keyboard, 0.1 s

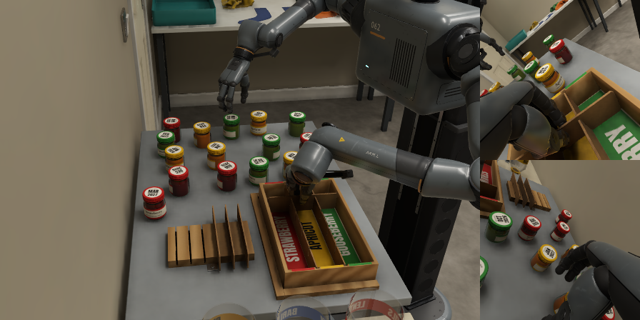R -12 638 1347, 0 100 0, -60 0 -80, 63, tips 16 7 123, 27 86 124, 6 87 124, -13 40 67. L 164 738 993, 1 100 9, 11 9 -99, 0, tips 17 -41 123, 24 -54 125, 6 -54 124, -13 -42 57. Camera 793, 0 53 85, 100 0 0

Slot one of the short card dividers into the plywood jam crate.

L> f1
